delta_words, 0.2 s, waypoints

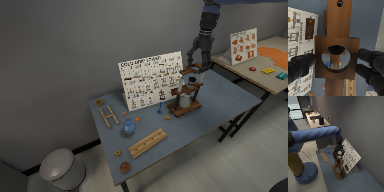R 307 414 694, 1 100 -1, 46 -1 -89, 71, tips 0 -47 176, 15 46 178, -15 46 178. Base. Head -10 43. Camera 773, 0 69 73, 100 0 0

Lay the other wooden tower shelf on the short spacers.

R down 3 close 15t500515498i500488499m500488499 B500500500
